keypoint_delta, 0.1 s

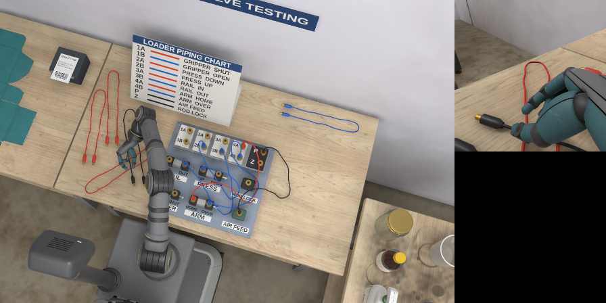R -346 1930 521, 16 70 -70, -98 0 -22, 7, tips 12 25 104, 13 53 105, 5 36 62. Base. Camera 1957, 2 96 29, 100 -2 0

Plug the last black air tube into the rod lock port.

R504520483495500500504500502t500500500i500500500m500500500 B500500500
